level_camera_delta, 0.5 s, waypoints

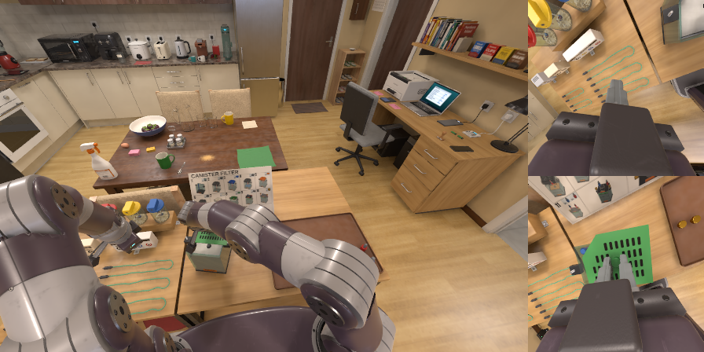R -199 690 418, 4 94 34, 100 -1 -10, 16. L -441 638 332, -18 95 24, 80 28 -53, 0. Base. Camera 1689, 0 69 72, 100 0 0

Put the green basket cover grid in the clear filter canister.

R499513500500500501484 L501500500 B500500500
